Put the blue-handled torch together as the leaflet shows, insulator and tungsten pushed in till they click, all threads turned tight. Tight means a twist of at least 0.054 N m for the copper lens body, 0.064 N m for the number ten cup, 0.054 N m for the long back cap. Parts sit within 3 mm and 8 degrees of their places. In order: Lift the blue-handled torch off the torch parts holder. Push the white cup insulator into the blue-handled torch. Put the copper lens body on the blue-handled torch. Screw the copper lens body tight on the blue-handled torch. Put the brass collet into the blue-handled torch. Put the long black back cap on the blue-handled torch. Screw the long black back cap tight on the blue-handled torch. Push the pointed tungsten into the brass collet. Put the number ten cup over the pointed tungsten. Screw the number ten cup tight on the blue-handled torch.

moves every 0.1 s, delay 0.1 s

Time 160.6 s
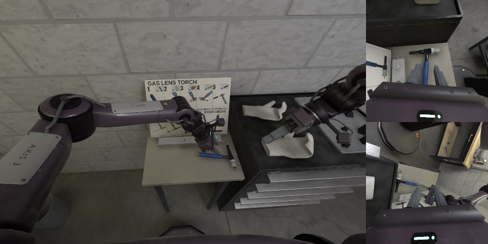C549 R569601316431571485439432459034e631550253 L541643334558582495488502401036e437561305

hold
hold
hold
hold
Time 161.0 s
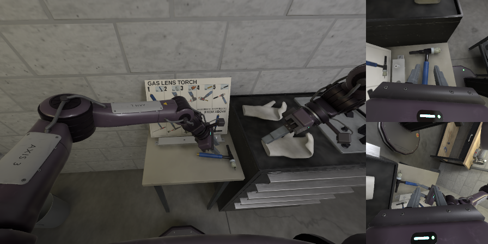C549 R569601316431571485439432459034e631550253 L541643334558582495488502401036e437561305

hold
hold
hold
hold
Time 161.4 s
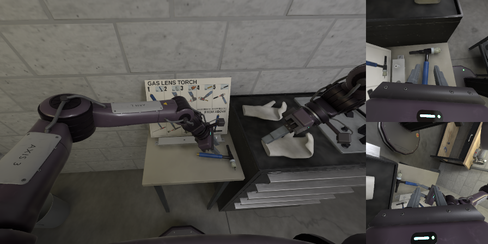C549 R569601316431571485439432459034e631550253 L541643334558582495488502401036e437561305

done
